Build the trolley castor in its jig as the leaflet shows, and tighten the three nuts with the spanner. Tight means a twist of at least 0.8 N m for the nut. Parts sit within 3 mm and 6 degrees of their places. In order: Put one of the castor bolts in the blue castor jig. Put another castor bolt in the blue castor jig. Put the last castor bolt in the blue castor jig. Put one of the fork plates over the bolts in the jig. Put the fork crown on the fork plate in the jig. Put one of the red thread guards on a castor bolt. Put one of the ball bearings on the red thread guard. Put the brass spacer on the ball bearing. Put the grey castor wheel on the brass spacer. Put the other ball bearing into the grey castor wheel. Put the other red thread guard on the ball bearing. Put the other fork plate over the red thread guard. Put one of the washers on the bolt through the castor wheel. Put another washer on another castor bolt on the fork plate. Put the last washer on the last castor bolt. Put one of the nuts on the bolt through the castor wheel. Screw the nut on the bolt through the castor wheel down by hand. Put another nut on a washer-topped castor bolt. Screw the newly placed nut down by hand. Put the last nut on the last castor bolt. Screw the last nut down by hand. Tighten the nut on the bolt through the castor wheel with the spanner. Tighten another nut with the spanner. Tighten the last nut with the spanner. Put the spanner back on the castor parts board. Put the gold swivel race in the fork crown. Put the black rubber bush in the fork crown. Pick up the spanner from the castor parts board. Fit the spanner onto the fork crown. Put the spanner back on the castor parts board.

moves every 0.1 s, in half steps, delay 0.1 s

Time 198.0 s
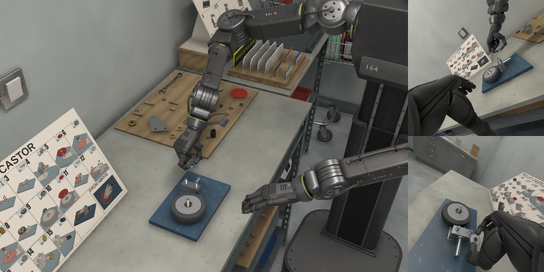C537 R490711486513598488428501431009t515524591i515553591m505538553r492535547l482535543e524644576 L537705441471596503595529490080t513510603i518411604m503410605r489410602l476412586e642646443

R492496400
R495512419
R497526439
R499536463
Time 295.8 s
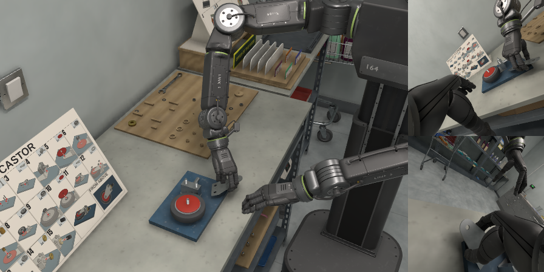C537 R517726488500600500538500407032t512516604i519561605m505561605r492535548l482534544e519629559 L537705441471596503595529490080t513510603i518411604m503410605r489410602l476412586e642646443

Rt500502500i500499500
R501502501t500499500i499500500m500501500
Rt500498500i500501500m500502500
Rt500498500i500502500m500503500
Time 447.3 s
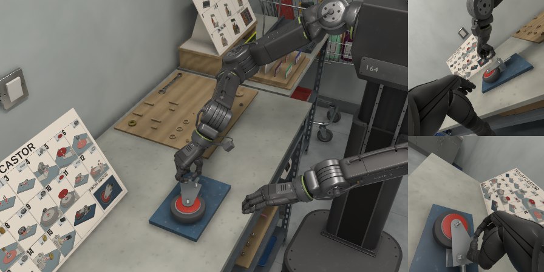C537 R488711473501600501412501452003t515527590i515549591m505537556r492535550l482534545e529663560 L537705441471596503595529490080t513510603i518411604m503410605r489410602l476412586e642645443

R499516442498514504500
R498526462
R500530479500504503500
R501522492
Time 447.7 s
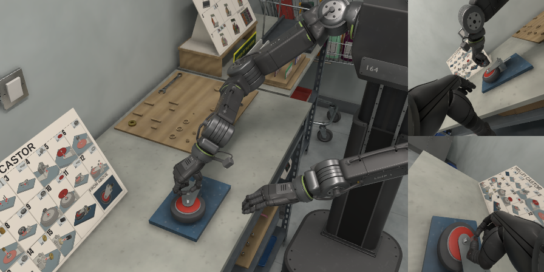C537 R488714464501600500409501459003t515527590i515549591m505537556r492535550l482534545e532666547 L537705441471596503595529490080t513510603i518411604m503410605r489410602l476412586e642645443

hold
hold
R503498500
R503498500
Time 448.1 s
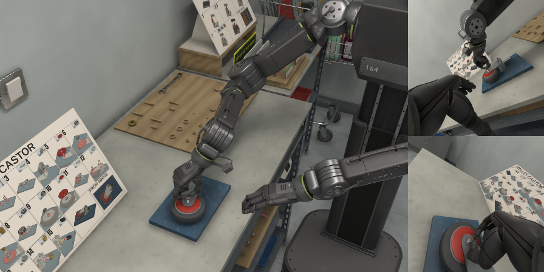C537 R487716463500600500409500460003t515527590i515549591m505537556r492535550l482534545e533667545 L537705441471596503595529490080t513510603i518411604m503410605r489410602l476412586e642645443

hold
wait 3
R503498500497500508500
R501498499493500514500
hold
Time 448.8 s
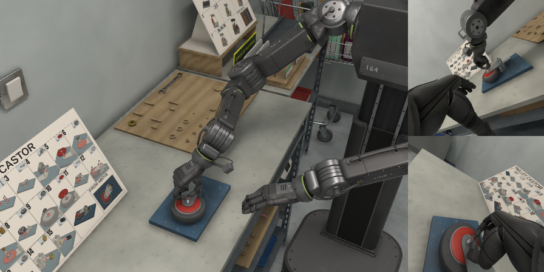C537 R487717463497600499409497459003t515527590i515549591m505537556r492535550l482534545e533667545 L537705441471596503595529490080t513510603i518411604m503410605r489410602l476412586e642645443

R503498500495500507500
hold
hold
hold
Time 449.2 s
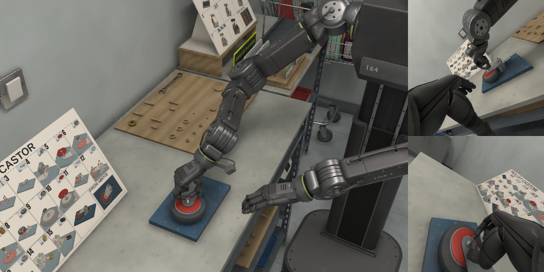C537 R487717463493600497409492460003t515527590i515549591m505537556r492535550l482534545e534668547 L537705441471596503595529490080t513510603i518411604m503410605r489410602l476412586e642645443

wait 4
R503498503
hold
hold
R504500502
R503504500
R503506500
R503506500
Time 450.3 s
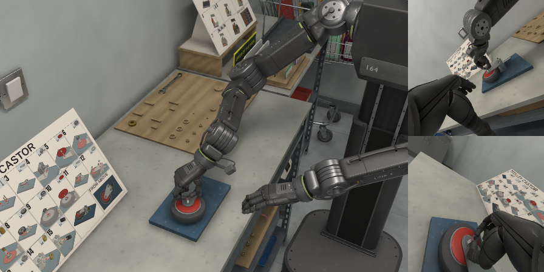C537 R487717463493600497409492460003t515527590i515549591m505537556r492535550l482534545e534669547 L537705441471596503595529490080t513510603i518411604m503410605r489410602l476412586e642645443

R504506502
R504506502
hold
hold
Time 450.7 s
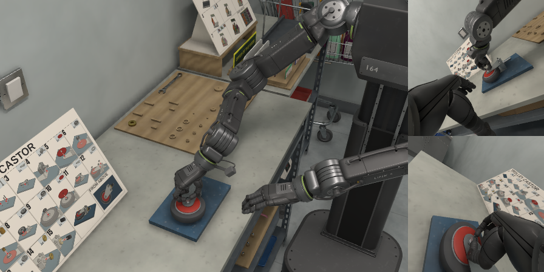C537 R487719463493600496409492460003t515527590i515549591m505537556r492535550l482534545e534669547 L537705441471596503595529490080t513510603i518411604m503410605r489410602l476412586e642645443

hold
Rt501502500
Rt500501500i500499500
Rt500499500i500501500
Rt500499500
Rt500498500i500502500
Rt500497501i500503500
Rt500496500i500504500
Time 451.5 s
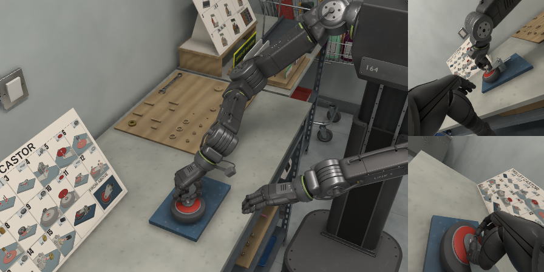C537 R487719463493600497409492460006t515525590i515551592m505537556r492535550l482534545e534669547 L537705441471596503595529490080t513510603i518411604m503410605r489410602l476412586e642645443

Rt500498500i499504500m500500503r500500502l500500501
Ri499503500m500499504r500499504l500499503
Rm500500505l500499503
Rm500500504l500499503
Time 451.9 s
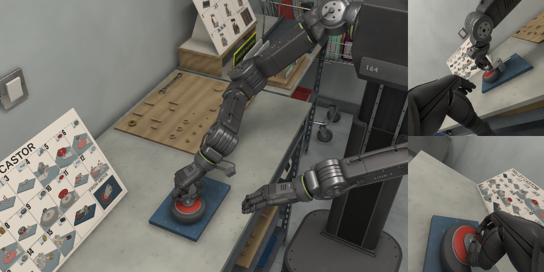C537 R487719463493600497409492460011t515523590i514556592m505537559r492534553l482533547e534669547 L537705441471596503595529490080t513510603i518411604m503410605r489410602l476412586e642645443

Rr500500502
hold
hold
R504494499501498499500
R503488497504496496500
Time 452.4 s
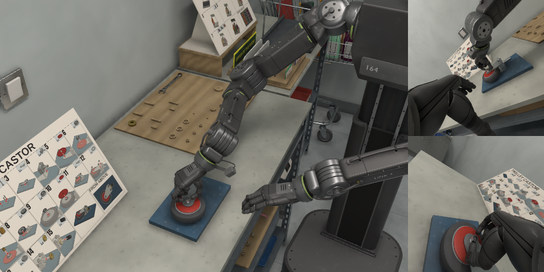C537 R487719463493600497409493460011t515523590i514556592m505537562r492534555l482532550e534669547 L537705441471596503595529490080t513510603i518411604m503410605r489410602l476412586e642645443

R504484496506494492500
R504482496506494489500
hold
R504490499502498496500
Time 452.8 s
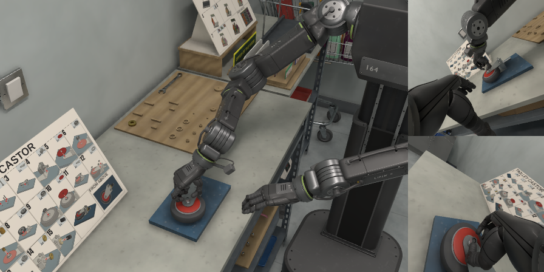C537 R488717462498600500410498456011t515523590i514556592m505537562r492534555l482532550e534668545 L537705441471596503595529490080t513510603i518411604m503410605r489410602l476412586e642645443

hold
R503496500
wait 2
Rt500497504i499504505
Rt500489511i498514512
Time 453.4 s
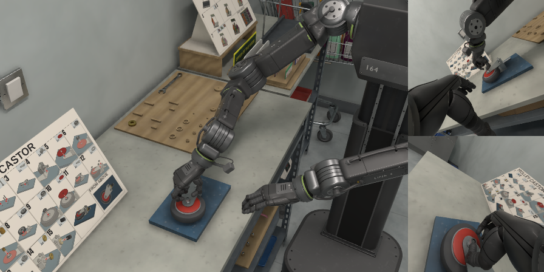C537 R488716462500600500410500456011t515523590i514556592m505537562r492534555l482532550e533667545 L537705441471596503595529490080t513510603i518411604m503410605r489410602l476412586e642645443

Rt501477513i499525512
Rt499474508i500524506
Rt499479502i501517500
Rt498489500
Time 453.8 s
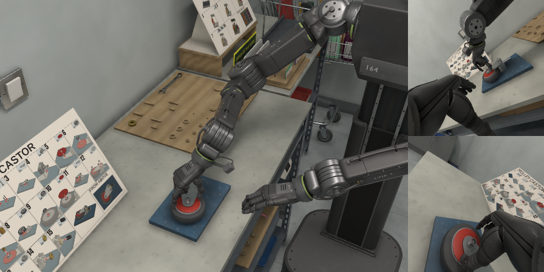C537 R488716462499600500410500456045t515501604i513582605m505537562r492534555l482532550e533667545 L537705441471596503595529490080t513510603i518411604m503410605r489410602l476412586e642645443

Rt499495499
hold
Rt500504501i500497501
R504498502t499510501i499492501
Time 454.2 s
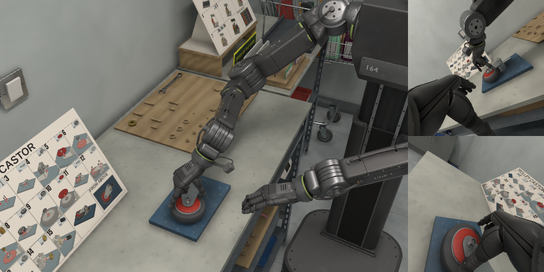C537 R488716462499600500410500456061t513490603i513589604m505537562r492534555l482532550e533667545 L537705441471596503595529490080t513510603i518411604m503410605r489410602l476412586e642645443

R505498503t499513501i499489501
Ri500489500
Ri500487500
Rt500503498i500487500
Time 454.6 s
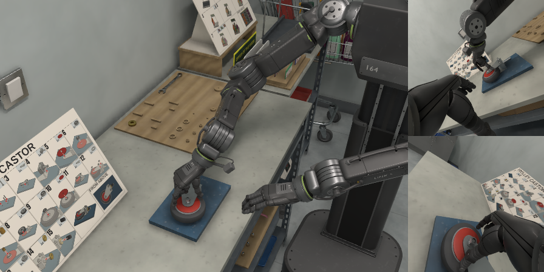C537 R488716462499600500410500456042t512502606i512577605m505537562r492534555l482532550e533667545 L537705441471596503595529490080t513510603i518411604m503410605r489410602l476412586e642645443

Rt500503498i500487500
Rt500508499i500488500
Rt500511500i500495500
Rt500512500i500495500
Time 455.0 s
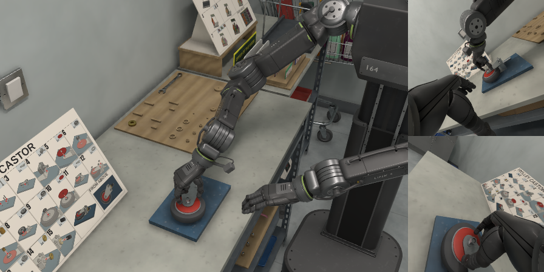C537 R488716462499600500410500456028t512508604i513561605m505537562r492534555l482532550e533667545 L537705441471596503595529490080t513510603i518411604m503410605r489410602l476412586e642645443

Rt500511500
Rt501502500i501494499
Rt501513497i502483495m500500498r500500498l500501499
Rt500502500i499500500m500500501r499500500l500500501
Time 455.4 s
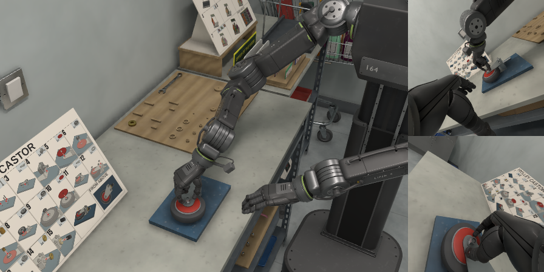C537 R488716462499600500410500456013t512520604i513556605m505537562r492534555l482532550e533667545 L537705441471596503595529490080t513510603i518411604m503410605r489410602l476412586e642645443

Rt501507499i501496499m500499500l501500500
Rt501506498i501495498m500500497r500500498l501500498
Rt500498501i500505501m500500501r500500501l501500500
Ri498508502m500500502r500500501l500500501
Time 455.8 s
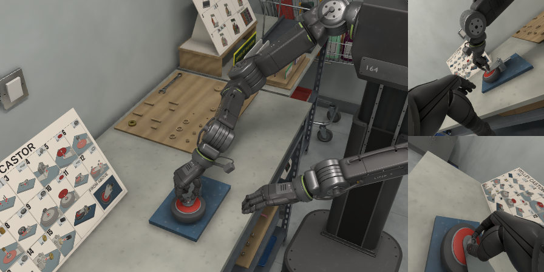C537 R488716462499600500410500456003t513527603i514549604m506536561r491534555l482533549e533667545 L537705441471596503595529490080t513510603i518411604m503410605r489410602l476412586e642645443

Rt499496502i498508502m500500502
R501498501i499502501
Ri500499500
hold
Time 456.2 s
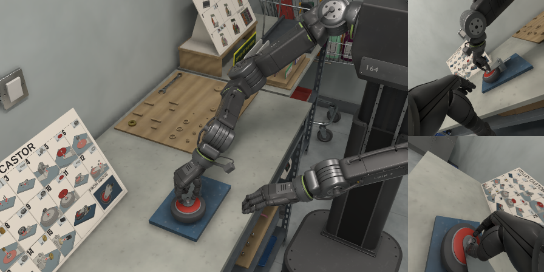C537 R488716462499600500410500456012t513522605i512557606m506537562r492534555l482533550e533667545 L537705441471596503595529490080t513510603i518411604m503410605r489410602l476412586e642645443

R503496503t500501499
hold
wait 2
R503498500t500502501i501495500
Rt500504501i501494500
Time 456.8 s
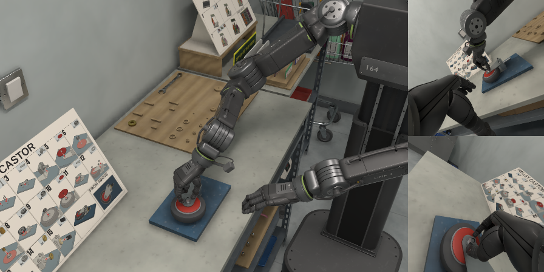C537 R488716462499600500410500456010t513523604i512556606m506537562r492534555l482533550e533667545 L537705441471596503595529490080t513510603i518411604m503410605r489410602l476412586e642645443

Rt500504500i501494500
Rt500506500i501494500
Rt500506500i500498500
Rt500504498i500495498
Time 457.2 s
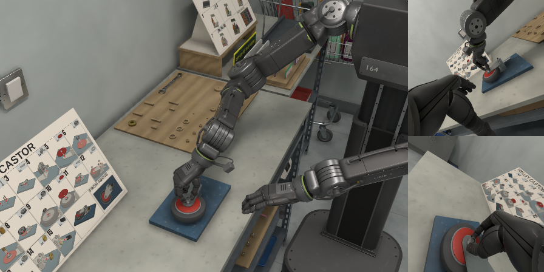C537 R488716462499600500410500456004t513527605i513550606m506537562r492534555l482533550e533667545 L537705441471596503595529490080t513510603i518411604m503410605r489410602l476412586e642645443

Rt501509497i502489496m500500498r500500498l500500499
Rt502514494i503484493m500500497l501500498
Rt502515495i503484494r500500497
Rt501515495i502484494m500500497l501500498
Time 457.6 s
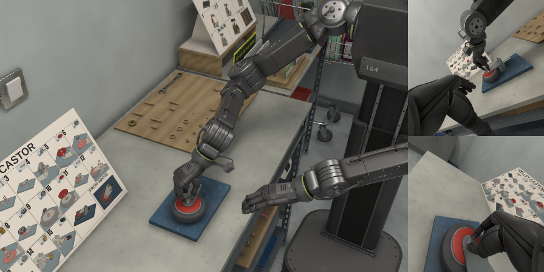C537 R488716462499600500410500456002t513528605i514549606m506537561r492534554l482533549e533667545 L537705441471596503595529490080t513510603i518411604m503410605r489410602l476412586e642645443

Rr500500498l501500498
Rm500500497r500500498l500500498
Rr500500498l500500498
hold
Rt503516495m500500498r500500498l500501498
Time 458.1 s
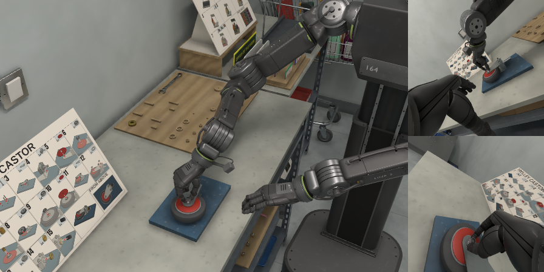C537 R488716462499600500410500456002t512528605i513548606m506537556r492533550l482533545e533667545 L537705441471596503595529490080t513510603i518411604m503410605r489410602l476412586e642645443

hold
hold
Rm500500498r500501499l500501499
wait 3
Rm500501499r500501499
hold
hold
Rt501513496i502487496m500500501r500500501
Rt500500499i500500499m500499502r500499502l500500501
Rt500495500i501505500l500499502
Rt497496500i503504500m500500502r500500502
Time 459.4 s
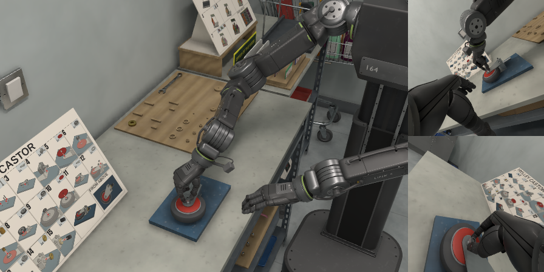C537 R488716462499600500410500456003t512528605i513549606m506537553r492535548l482535544e533667545 L537705441471596503595529490080t513510603i518411604m503410605r489410602l476412586e642645443

Rt493499500i507501500m500500502r500500502l500500502
Rt491503500i509497500m500500502
Rt492505500i508495500
Rt498507500i502493499m500500501r500500501l501500501
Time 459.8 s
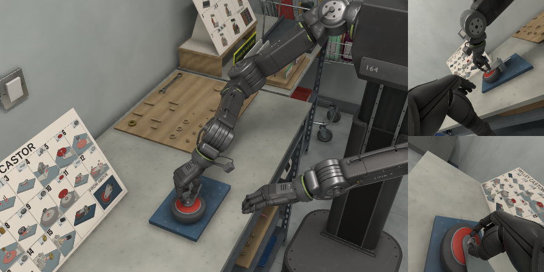C537 R488716462499600500410500456006t506526605i520552606m506537556r492534551l482534546e533667545 L537705441471596503595529490080t513510603i518411604m503410605r489410602l476412586e642645443

Rt506511499i496489497m500500501
Rt511514498i493485495r500500501
Rt514509498i495489496m500500501
Ri496490496
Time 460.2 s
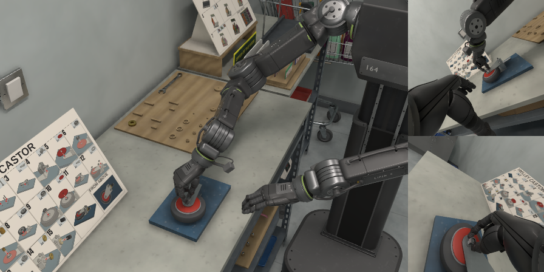C537 R488716462499600500410500456000t504532605i521545605m506537557r492534552l482534547e533667545 L537705441471596503595529490080t513510603i518411604m503410605r489410602l476412586e642645443

Rt512510497r500500501
Rt510513496i497488495
Rt509514495i498487494l500500501
Rt508516494i498486493
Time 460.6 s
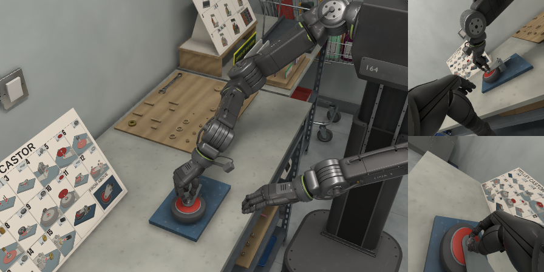C537 R488716462499600500410500456001t510529606i518547606m506537558r492534553l482534547e533667545 L537705441471596503595529490080t513510603i518411604m503410605r489410602l476412586e642645443

Ri498485493
Rt507517494m500500501
Rt506517493i501484494
Rt499500499i500501500
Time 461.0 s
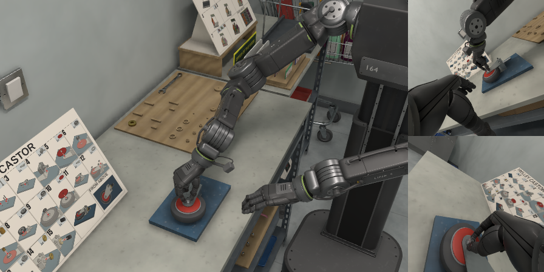C537 R488716462499600500410500456002t514528606i513548605m506537558r492534553l482534548e533667545 L537705441471596503595529490080t513510603i518411604m503410605r489410602l476412586e642645443

Rt498497499i499503500
Rt499496500i499504500
Rt498497500i501503500
Rt494499500i505501500
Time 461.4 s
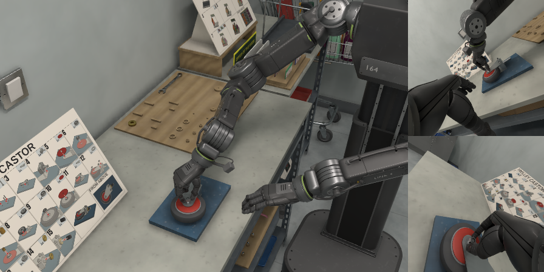C537 R488716462499600500410500456006t514526605i513552606m506537559r492534553l482534548e533667545 L537705441471596503595529490080t513510603i518411604m503410605r489410602l476412586e642645443

Rt490502500i509498500
Rt490505500i509495500
Rt495506500i505494500
Rt503509499i499491498
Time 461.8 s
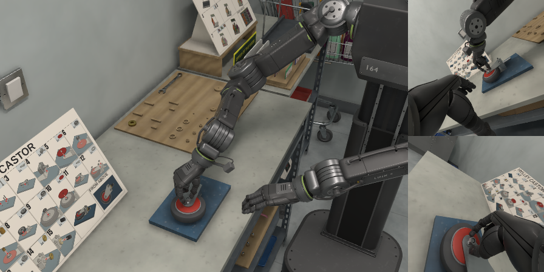C537 R488716462499600500410500456005t504526605i522551606m506537559r492534553l482534548e533667545 L537705441471596503595529490080t513510603i518411604m503410605r489410602l476412586e642645443

Rt510513498i495486496
Rt512514497i494485494
Rt513509498i495489495
hold
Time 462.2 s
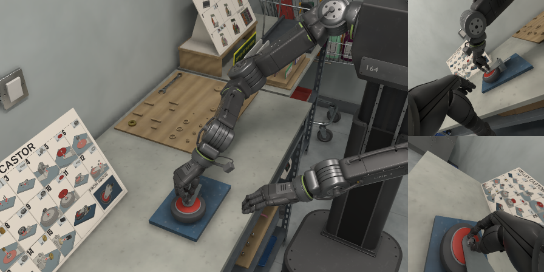C537 R488716462499600500410500456000t506532605i522545606m506537559r492534553l482534548e533667545 L537705441471596503595529490080t513510603i518411604m503410605r489410602l476412586e642645443

Rt512510497
Rt511513495i496487494
Rt510514495
Rt509516494
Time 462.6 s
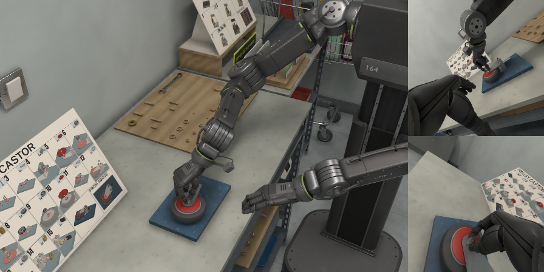C537 R488716462499600500410500456000t509530605i519547606m506537559r492534553l482534548e533667545 L537705441471596503595529490080t513510603i518411604m503410605r489410602l476412586e642645443

hold
Rt506518493
Ri501483493
Rt501498500i498501500
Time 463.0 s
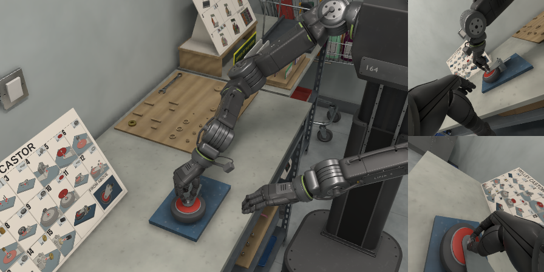C537 R488716462499600500410500456001t513529605i515549606m506537559r492534553l482534548e533667545 L537705441471596503595529490080t513510603i518411604m503410605r489410602l476412586e642645443

Rt501495500i498504500
Rt500496500
Rt496498499i503502499
Rt492501500i508500500
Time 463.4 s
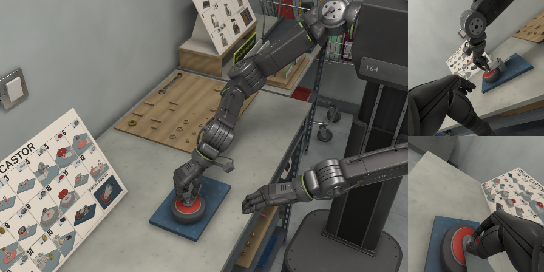C537 R488716462499600500410500456007t513525605i513552606m506537559r492534553l482534548e533667545 L537705441471596503595529490080t513510603i518411604m503410605r489410602l476412586e642645443

Rt489504500i510497500
Rt492506500i507495500
Rt499508499i501492498
Rt508512498i496488496
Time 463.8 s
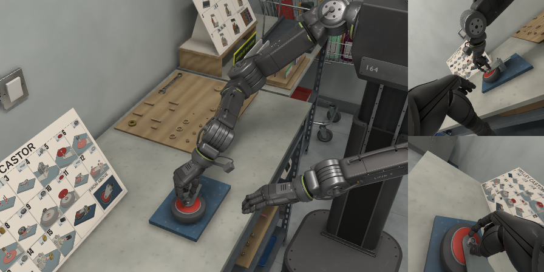C537 R488716462499600500410500456003t503528605i523550606m506537559r492534553l482534548e533667545 L537705441471596503595529490080t513510603i518411604m503410605r489410602l476412586e642645443

Rt512514497i494485495
Rt513508499i495489497
Rt512508498i495489496
Rt512510497
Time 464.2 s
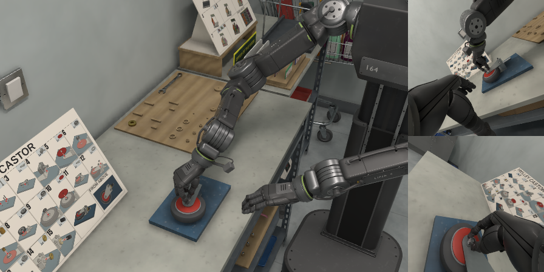C537 R488716462499600500410500456000t506532605i521545606m506537559r492534553l482534548e533667545 L537705441471596503595529490080t513510603i518411604m503410605r489410602l476412586e642645443

Rt511512496i497488494
R504500502t510515495i498487494
Rt509516494i499486493
Rt507517494
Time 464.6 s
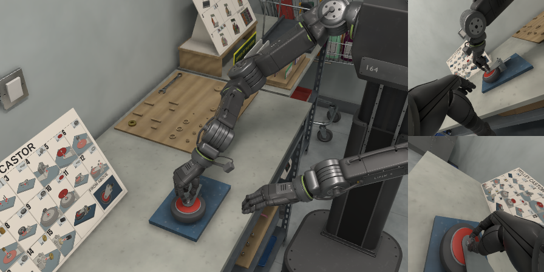C537 R488716462499600500410500456001t511529606i517548606m506537559r492534553l482534548e533667545 L537705441471596503595529490080t513510603i518411604m503410605r489410602l476412586e642645443

Rt506517493i500484493
hold
R503498500t501499500i497500500
Rt501496500i499503500
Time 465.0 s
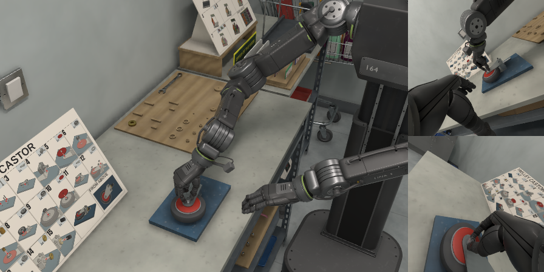C537 R488716462499600500410500456001t513529605i514549606m506537559r492534553l482534548e533667545 L537705441471596503595529490080t513510603i518411604m503410605r489410602l476412586e642645443

Rt500496500i499504500
Rt498497500i502503500
Rt493499500i505501500
Rt490503500i509497500
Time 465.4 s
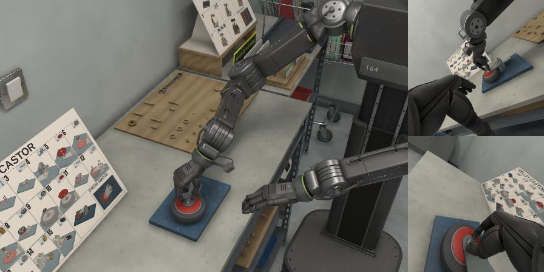C537 R488716462499600500410500456008t513525605i513553606m506537559r492534553l482534548e533667545 L537705441471596503595529490080t513510603i518411604m503410605r489410602l476412586e642645443

Rt490505500i509495500
Rt496507499i504494499
Rt505511499i498490498
Rt511514497i494486495
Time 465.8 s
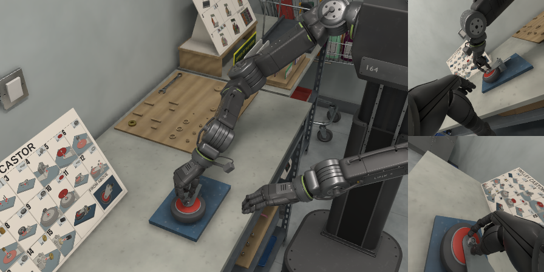C537 R488716462499600500410500456001t502529605i523548606m506537559r492534553l482534548e533667545 L537705441471596503595529490080t513510603i518411604m503410605r489410602l476412586e642645443

Rt512513497i494485495
Rt513508498i496489496
Ri496489495
Rt512510496i496488494
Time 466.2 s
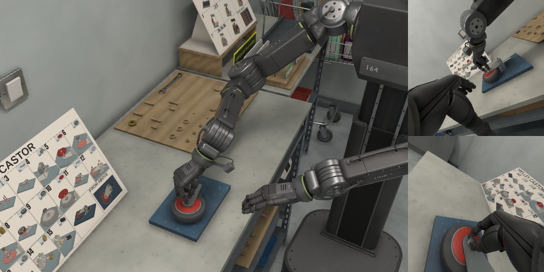C537 R488716462499600500410500456000t506532605i521546606m506537559r492534553l482534548e533667545 L537705441471596503595529490080t513510603i518411604m503410605r489410602l476412586e642645443

Rt511513496i496487494
Rt509515495
Rt508516494
Rt508517493i498484493
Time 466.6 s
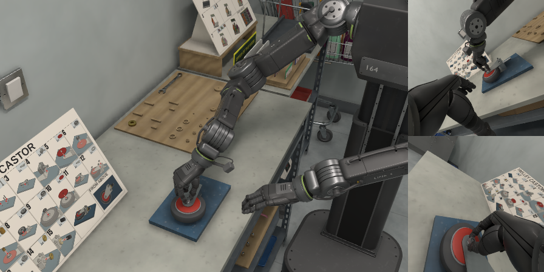C537 R488716462499600500410500456001t510529606i518547606m506537559r492534553l482534548e533667545 L537705441471596503595529490080t513510603i518411604m503410605r489410602l476412586e642645443

hold
hold
Rt500498500i500502500
Rt498496500i499505500
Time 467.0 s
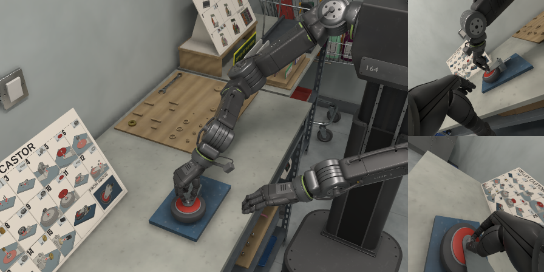C537 R488716462499600500410500456002t516528605i513548606m506537559r492534553l482534548e533667545 L537705441471596503595529490080t513510603i518411604m503410605r489410602l476412586e642645443

Rt497496500i500504500
Rt494498500i504502500
Rt490501500i508499500
Rt490504500i510496500
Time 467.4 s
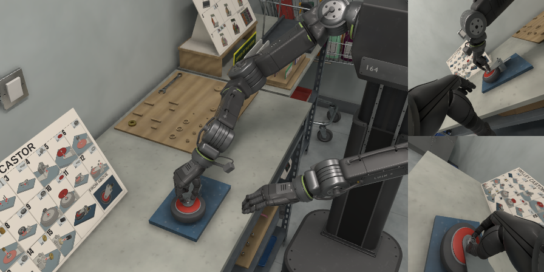C537 R488716462499600500410500456008t512524605i514553606m506537559r492534553l482534548e533667545 L537705441471596503595529490080t513510603i518411604m503410605r489410602l476412586e642645443

Rt493506499i506494499
Rt501509499i500492498
Rt509513498i495487496
Rt512514497i494485495
